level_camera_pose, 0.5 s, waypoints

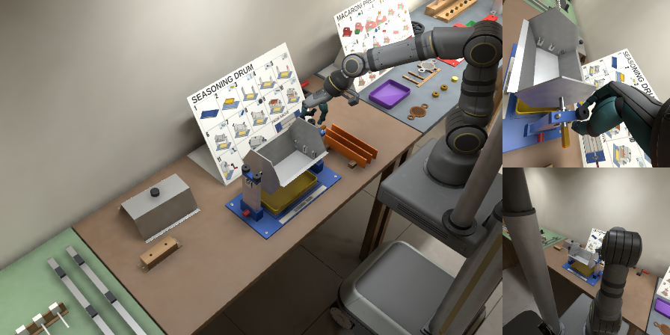R 175 930 1083, 1 100 0, -100 1 0, 17, tips 13 19 104, 13 61 105, 5 36 62. Base. Camera 1116, -1 72 69, 100 1 0
R544732521501600500400501500017t500500500i500500500m500500500 B500500500

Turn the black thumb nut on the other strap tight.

R543732521499600500465500406017i500499500
